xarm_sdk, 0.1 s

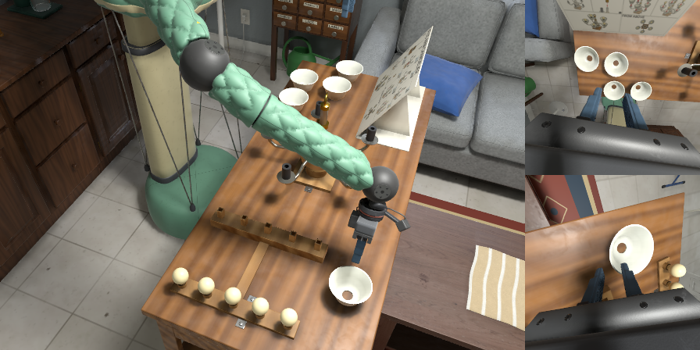R 993 -504 99, 4 -37 -93, 12 -92 37, 31. L 592 236 352, 0 0 -100, 0 -100 0, 38. Camera 1131 -1228 1101, -36 60 -72, 85 52 1
right.set_servo_cartesian([992.5, -504.3, 98.8, 158.2, 0.3, 7.5])
right.set_gripper_position(236)
left.set_servo_cartesian([591.8, 235.6, 352.1, 180.0, 0.1, 0.0])
left.set_gripper_position(295)

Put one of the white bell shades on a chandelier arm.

right.set_servo_cartesian([998.0, -508.6, 88.6, 157.3, -0.1, 9.5])
left.set_servo_cartesian([591.8, 235.7, 352.1, 179.9, 0.1, 0.0])
